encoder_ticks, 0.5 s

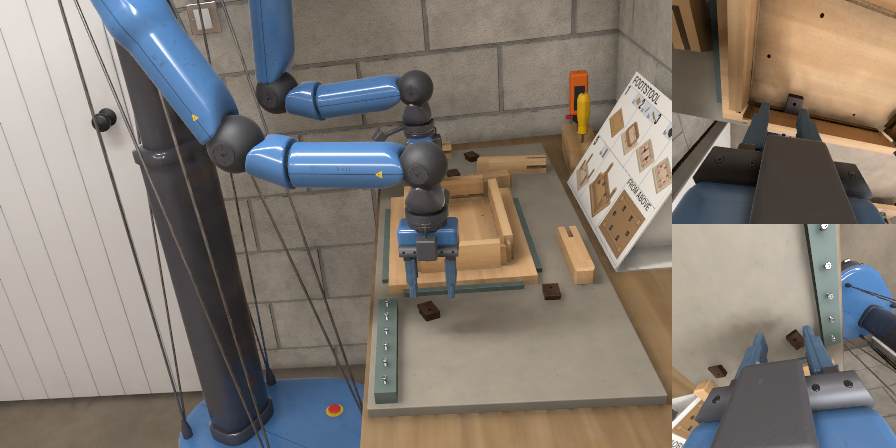R joints -15 22 68 0 -90 82, 549 -89 112, 0 -1 -100, -92 -39 1, 52. L joints 14 -14 111 0 -97 19, 339 277 111, 0 0 -100, 54 -84 0, 40. Torso joints 831. Base. Camera 1050 -967 753, -55 71 -44, 82 56 -13
1875,2298,2822,2045,1021,2985,52,2202,1886,3310,2050,949,2267,40,831,0,0,2048

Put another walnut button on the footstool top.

1811,2273,2766,2049,1105,2727,52,2396,1928,3350,2051,863,2465,40,831,0,0,2048
